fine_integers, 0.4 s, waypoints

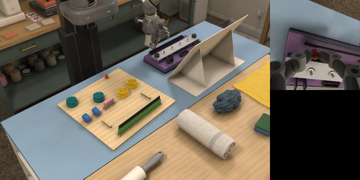R 426 219 957, -7 17 -98, -36 91 18, 10, tips 0 -17 175, 30 94 176, 0 16 177, -30 94 176. Base. Camera 1562 -632 1808, -65 41 -64, 56 83 -4
42590,21889,95724,5826,-30367,-2766,953,0,-1668,17515,3034,9425,17599,0,1615,17738,-3034,9427,17589,0,0,0

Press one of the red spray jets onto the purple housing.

42082,31876,96724,4426,-30595,-3204,0,0,105,16728,3034,9434,17591,0,-1084,16485,-3034,9436,17580,76,5,-1
